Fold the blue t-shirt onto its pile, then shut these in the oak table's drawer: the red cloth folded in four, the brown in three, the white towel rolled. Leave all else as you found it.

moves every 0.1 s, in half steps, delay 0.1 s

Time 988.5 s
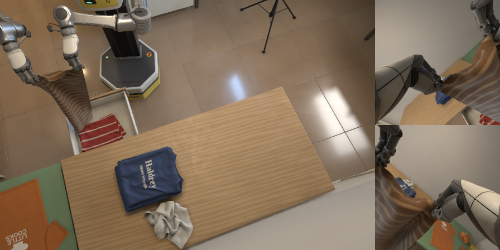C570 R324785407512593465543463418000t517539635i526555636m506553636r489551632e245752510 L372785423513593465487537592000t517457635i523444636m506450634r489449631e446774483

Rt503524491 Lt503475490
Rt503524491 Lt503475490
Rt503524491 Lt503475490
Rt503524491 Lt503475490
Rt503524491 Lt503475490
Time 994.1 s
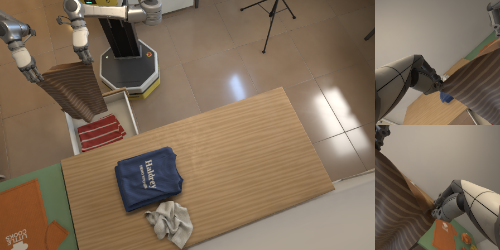C570 R329785409512593465543463418000t517539635i526555636m506553636r489551632e247752509 L385778427513593465487537592000t517457635i523444636m506450634r489449631e459765489

R503496504t503524491 L503498504t503475490
Rt503524491 Lt503475490
Rt503524491 Lt503475490 B503500500
Rt503524491 Lt503475490 B512500500
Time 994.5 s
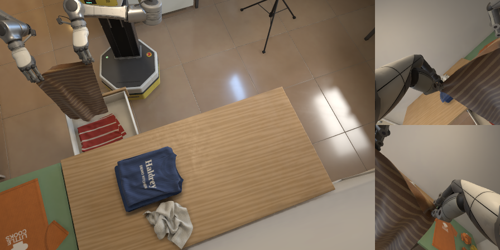C570 R329785409512593465543463418000t517539635i526555636m506553636r489551632e247752509 L385778428513593465487537592000t517457635i523444636m506450634r489449631e459765489

Rt503524491 Lt503475490 B523500500
Rt503524491 Lt503475490 B532500500
Rt503524491 Lt503475490 B538500500
Rt503524491 Lt503475490 B540500499
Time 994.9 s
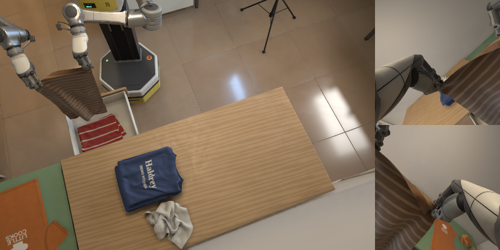C570 R330785398512593465543463418000t517539635i526555636m506553636r489551632e248752499 L386778417513593465487537592000t517457635i523444636m506450634r489449631e460765480

Rt503524491 Lt503475490 B536500499
Rt503524491 Lt503475490 B529500500
Rt503524491 Lt503475490 B520500500
Rt503524491 Lt503475490
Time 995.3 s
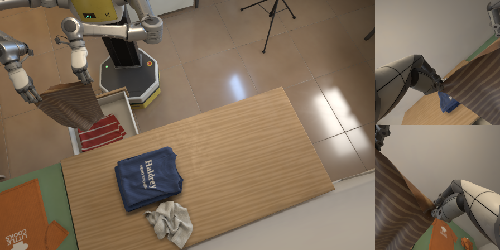C570 R331786382512593465543463418000t517539635i526555636m506553636r489551632e248752485 L386779401513593465487536592000t517457635i523444636m506450634r489449631e461765464

Rt503524491 Lt503475490
Rt503524491 Lt503475490
Rt503524491 Lt503475490
Rt503524491 Lt503475490
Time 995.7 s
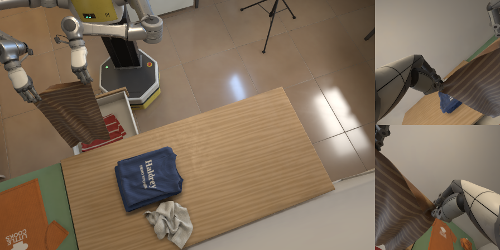C570 R331785383512593464543463418000t517539635i526555636m506553636r489551632e248752482 L386778402513593465487537592000t517457635i523444636m506450634r489449631e461765462

Rt503524491 Lt503475490
Rt503524491 Lt503475490
Rt503524491 Lt503475490
Rt503524491 Lt503475490
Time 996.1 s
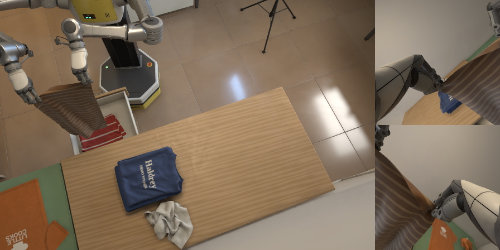C570 R331786382512593465543463418000t517539635i526555636m506553636r489551632e249752482 L387779401513593465487536592000t517457635i523444636m506450634r489449631e461765462

Rt503524491 Lt503475490
Rt503524491 Lt503475490
Rt503524491 Lt503475490
Rt503524491 Lt503475490
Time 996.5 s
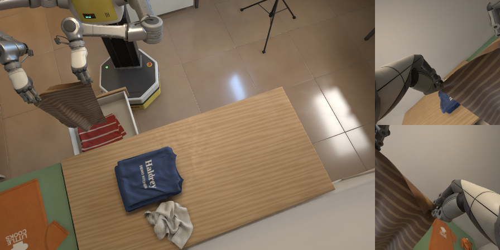C570 R331785382512593465543463418000t517539635i526555636m506553636r489551632e248752482 L386778401513593465487537592000t517457635i523444636m506450634r489449631e461765462

Rt503524491 Lt503475490
Rt503524491 Lt503475490
Rt503524491 Lt503475490
Rt503524491 Lt503475490
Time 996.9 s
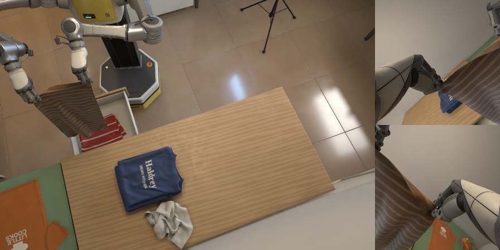C570 R331785382512593465543463418000t517539635i526555636m506553636r489551632e248752482 L386779401513593465487537592000t517457635i523444636m506450634r489449631e461765462

Rt503524491 Lt503475490
Rt503524491 Lt503475490
Rt503524491 Lt503475490
Rt503524491 Lt503475490
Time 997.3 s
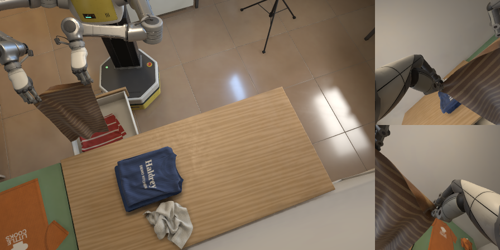C570 R331785382512593465543463418000t517539635i526555636m506553636r489551632e248752482 L386779401513593465487537592000t517457635i523444636m506450634r489449631e461765462

Rt503524491 Lt503475490
Rt503524491 Lt503475490
Rt503524491 Lt503475490
Rt503524491 Lt503475490
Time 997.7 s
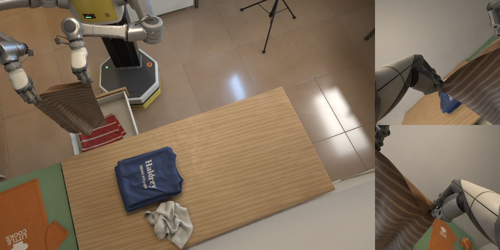C570 R331785382512593465543463418000t517539635i526555636m506553636r489551632e248752482 L386779401513593465487537592000t517457635i523444636m506450634r489449631e461765462

Rt503524491 Lt503475490
Rt503524491 Lt503475490
Rt503524491 Lt503475490
Rt503524491 Lt503475490
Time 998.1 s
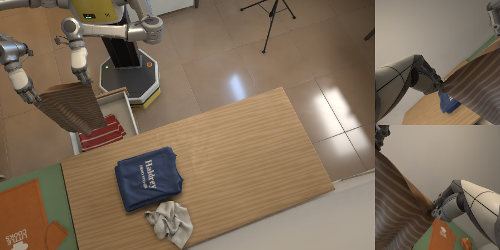C570 R331785382512593465543463418000t517539635i526555636m506553636r489551632e248752482 L386779401513593465487537592000t517457635i523444636m506450634r489449631e461765462

Rt503524491 Lt503475490
Rt503524491 Lt503475490
Rt503524491 Lt503475490
Rt503524491 Lt503475490
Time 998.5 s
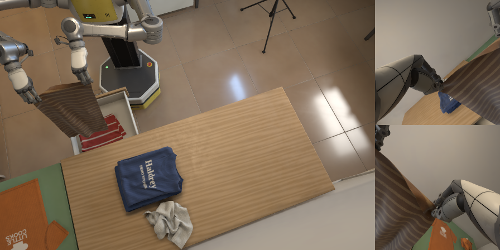C570 R331785382512593465543463418000t517539635i526555636m506553636r489551632e248752482 L386779401513593465487537592000t517457635i523444636m506450634r489449631e461765462

Rt503524491 Lt503475490
Rt503524491 Lt503475490
Rt503524491 Lt503475490
Rt503524491 Lt503475490
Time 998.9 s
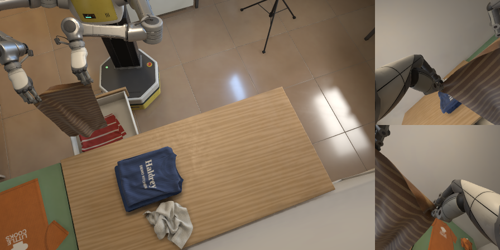C570 R331785382512593465543463418000t517539635i526555636m506553636r489551632e248752482 L386779401513593465487537592000t517457635i523444636m506450634r489449631e461765462

Rt503524491 Lt503475490
Rt503524491 Lt503475490
Rt503524491 Lt503475490
Rt503524491 Lt503475490
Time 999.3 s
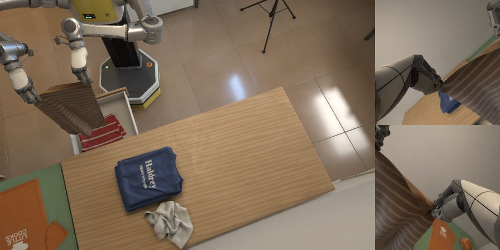C570 R331785382512593465543463418000t517539635i526555636m506553636r489551632e248752482 L386779401513593465487537592000t517457635i523444636m506450634r489449631e461765462

Rt503524491 Lt503475490
Rt503524491 Lt503475490
Rt503524491 Lt503475490
Rt503524491 Lt503475490
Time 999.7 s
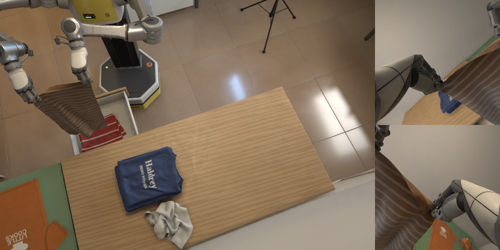C570 R331785382512593465543463418000t517539635i526555636m506553636r489551632e248752482 L386779401513593465487537592000t517457635i523444636m506450634r489449631e461765462

Rt503524491 Lt503475490
Rt503524491 Lt503475490
Rt503524491 Lt503475490
Rt503524491 Lt503475490
Rt503524491 Lt503475490
Rt503524491 Lt503475490
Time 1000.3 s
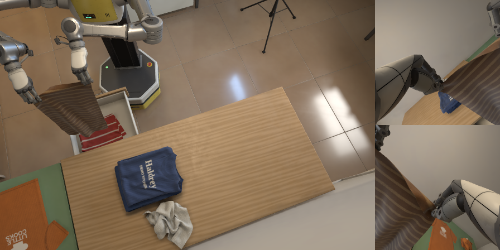C570 R331785382512593465543463418000t517539635i526555636m506553636r489551632e248752482 L386779401513593465487537592000t517457635i523444636m506450634r489449631e461765462

Rt503524491 Lt503475490
Rt503524491 Lt503475490
Rt503524491 Lt503475490
Rt503524491 Lt503475490
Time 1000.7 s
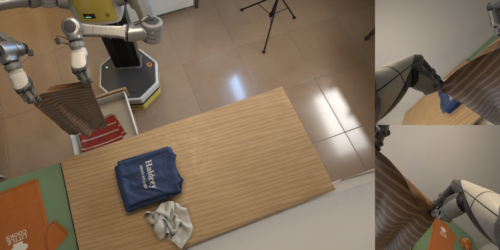C570 R331785382512593465543463418000t517539635i526555636m506553636r489551632e248752482 L386779401513593465487537592000t517457635i523444636m506450634r489449631e461765462

Rt503524491 Lt503475490
Rt503524491 Lt503475490
Rt503524491 Lt503475490
Rt503524491 Lt503475490
Rt503524491 Lt503475490
Rt503524491 Lt503475490
Rt503524491 Lt503475490
Rt503524491 Lt503475490
Rt503524491 Lt503475490
Rt503524491 Lt503475490
Rt503524491 Lt503475490
Rt503524491 Lt503475490
Rt503524491 Lt503475490
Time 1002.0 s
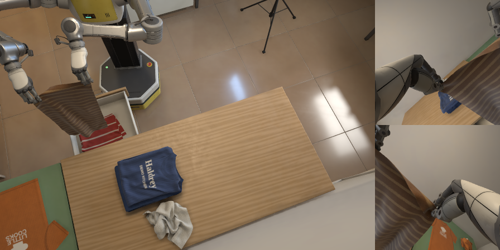C570 R331785382512593465543463418000t517539635i526555636m506553636r489551632e248752482 L386779401513593465487537592000t517457635i523444636m506450634r489449631e461765462

Rt503524491 Lt503475490
Rt503524491 Lt503475490
R504498502t503524491 Lt503475490
R506502497t503524491 L504500497t503475490
R509506493502500500500t503524491 L507504491502500502500t503475490
R511510489504500502500t503524491 L509506489t503475490
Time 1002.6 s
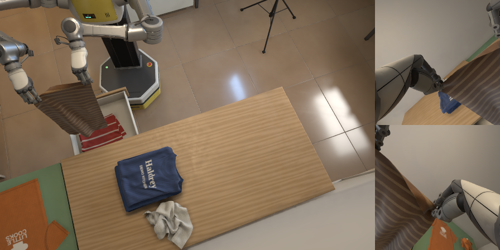C570 R332786381512593465543463418000t517539635i526555636m506553636r489551632e249752481 L387779400513593465487536592000t517457635i523444636m506450634r489449631e461766462

R511510489t503524491 L509504489502500502500t503475490
R509508489502500500500t503524491 L509502491502500500500t503475490
R509508491502500500500t503524491 L507502493502500500500t503475490
R509510489504500500500t503524491 L507506489504500502500t503475490
